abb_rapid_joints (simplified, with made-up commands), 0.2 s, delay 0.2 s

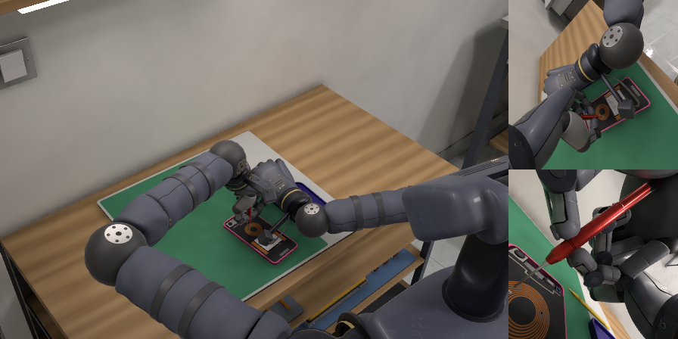R joints 68 15 -91 88 -20 -66 81, 681 37 835, 77 -5 -64, 62 31 72, 0, tips 35 65 102, 21 42 64, 5 40 64, -10 38 59, -22 38 55. L joints 99 38 -102 96 96 -57 -10, 555 111 849, -1 22 -98, -43 88 20, 0, tips 18 -36 107, 19 -57 108, 6 -45 63, -11 -43 56, -22 -42 51. Torso joints 559. Base. Camera -283 470 1796, 69 -31 -66, -39 -92 2
T_ROB_R: MoveAbsJ [67.6,15.0,-91.2,87.8,-20.4,-65.7,81.1], v10, fine, tool0;
T_ROB_R: g_MoveTo 0.0;
T_ROB_R: Set_thumb [34.8,65.1,101.9];
T_ROB_R: Set_index [20.7,41.7,63.9];
T_ROB_R: Set_middle [5.4,40.0,64.2];
T_ROB_R: Set_ring [-9.9,38.0,59.0];
T_ROB_R: Set_little [-22.1,37.8,54.8];
T_ROB_L: MoveAbsJ [99.2,38.0,-102.4,95.8,95.8,-56.8,-9.6], v10, fine, tool0;
T_ROB_L: g_MoveTo 0.0;
T_ROB_L: Set_thumb [18.0,-36.3,106.7];
T_ROB_L: Set_index [19.3,-57.0,108.1];
T_ROB_L: Set_middle [6.1,-45.2,62.9];
T_ROB_L: Set_ring [-10.5,-43.0,55.8];
T_ROB_L: Set_little [-21.8,-41.7,51.0];
Set_torso [559.4];
Set_base [0.0,0.0,0.0];

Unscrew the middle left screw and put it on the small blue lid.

T_ROB_R: MoveAbsJ [67.5,15.0,-91.2,87.8,-20.5,-65.7,81.2], v10, fine, tool0;
T_ROB_R: Set_thumb [34.3,65.5,101.7];
T_ROB_R: Set_index [20.6,41.7,64.5];
T_ROB_R: Set_middle [5.4,39.7,64.3];
T_ROB_R: Set_ring [-9.9,38.0,58.9];
T_ROB_R: Set_little [-21.8,37.4,55.0];
T_ROB_L: MoveAbsJ [93.0,34.3,-94.7,83.9,112.6,-69.3,-61.0], v300, fine, tool0;
T_ROB_L: Set_thumb [18.7,-44.3,102.5];
T_ROB_L: Set_index [19.5,-52.4,106.0];
T_ROB_L: Set_middle [6.2,-45.1,62.8];
T_ROB_L: Set_ring [-10.8,-43.2,55.4];
T_ROB_L: Set_little [-21.3,-41.7,51.0];
